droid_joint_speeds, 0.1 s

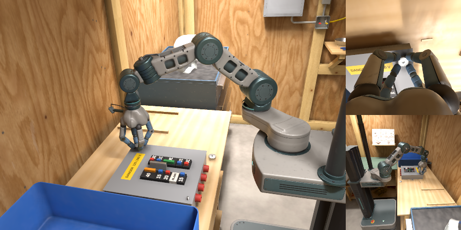R joints 46 -70 42 72 0 66 167, 610 83 94, 0 0 -100, -79 -62 0, 27, tips 0 -22 157, 22 0 158, 0 23 158, -24 0 158. Torso joints 578. Base. Camera 202 931 704, 26 -84 -47, -96 -26 -6

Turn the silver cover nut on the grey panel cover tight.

[0.00, 0.00, 0.00, 0.00, 0.00, 0.00, 0.03, 0.76, 0.000, -0.015, 0.000, 0.015, 0.000, -0.005, 0.000, 0.011, -0.004, -0.011, 0.000, -0.004, 0.000, 0.000, 0.000, 0.00]
